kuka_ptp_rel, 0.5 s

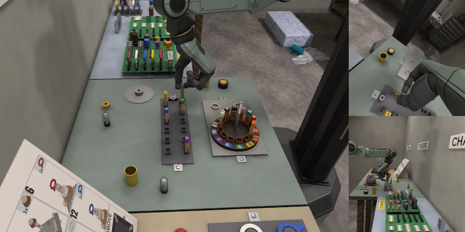R joints -33 25 69 13 -111 -150, 492 286 84, 28 7 -96, -96 -7 -29, 0, tips 26 28 150, 26 50 139, 7 43 87, -13 42 77. Torso joints 769. Camera 454 967 572, 9 -74 -66, -99 -12 1

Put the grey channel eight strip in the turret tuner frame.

PTP_REL {A1 -1.50, A2 -0.18, A3 6.96, A4 7.95, A5 5.27, A6 40.12}
GRIP(0.3)
